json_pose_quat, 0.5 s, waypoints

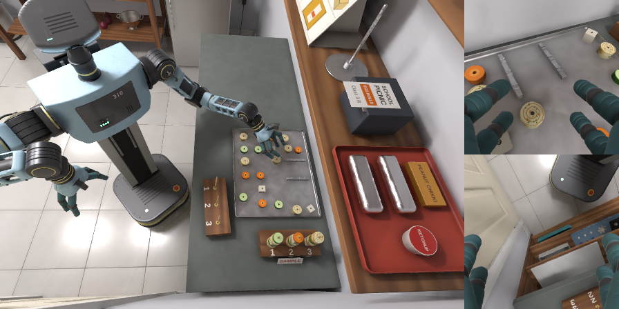R 302 -219 273, 0 0 -100, -39 92 0, 112, tips 19 -66 131, 19 66 131, -19 66 131, -19 -66 131. L 557 473 108, 78 20 -59, 33 -94 12, 60, tips 19 38 130, 19 -38 131, -19 -38 131, -19 38 131. Base. Camera 765 -105 1027, -31 38 -87, 68 73 8
{"right": {"position": [0.302, -0.219, 0.273], "rotation": [0.001, 0.199, -0.980, -0.001], "gripper": 0.112, "thumb": [0.019, -0.066, 0.131], "index": [0.019, 0.066, 0.131], "middle": [-0.019, 0.066, 0.131], "ring": [-0.019, -0.066, 0.131]}, "left": {"position": [0.557, 0.473, 0.108], "rotation": [0.022, -0.874, -0.176, -0.452], "gripper": 0.060, "thumb": [0.019, 0.038, 0.130], "index": [0.019, -0.038, 0.131], "middle": [-0.019, -0.038, 0.131], "ring": [-0.019, 0.038, 0.131]}, "base": [0.000, 0.000, 0.000]}

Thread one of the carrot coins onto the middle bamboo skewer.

{"right": {"rotation": [0.002, 0.199, -0.980, 0.000]}, "left": {"position": [0.613, 0.612, 0.064], "rotation": [0.112, -0.884, -0.313, -0.328], "thumb": [0.019, 0.038, 0.131], "index": [0.019, -0.039, 0.131]}}
